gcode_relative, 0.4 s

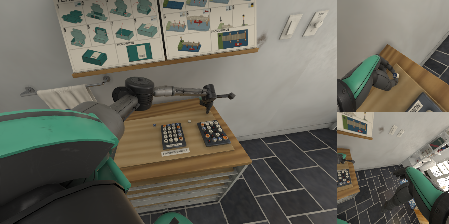R 482 -73 1281, 0 0 -100, 100 0 0, 96, tips 15 -12 123, 21 106 124, 4 106 125, -13 107 122, -28 104 102. L 682 293 787, 0 0 -100, -86 -50 0, 6, tips 15 -32 124, 16 -61 124, 7 -45 63, -10 -42 56, -22 -41 51. Base. Head 43 34. Camera 130 60 1284, 51 56 -65, 67 -73 -10

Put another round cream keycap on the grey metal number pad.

T2 G91 G1 X-68.9 Y-34.0 Z29.3 A-0.2 B0.1 C-11.2 S0.0
T2 M100 (thumb) 0.0 3.0 1.0
T2 M100 (index) -1.1 -1.1 0.5
T2 M100 (middle) 0.0 1.1 3.1
T2 M100 (ring) 0.1 0.3 3.3
T2 M100 (little) 0.7 1.0 2.0
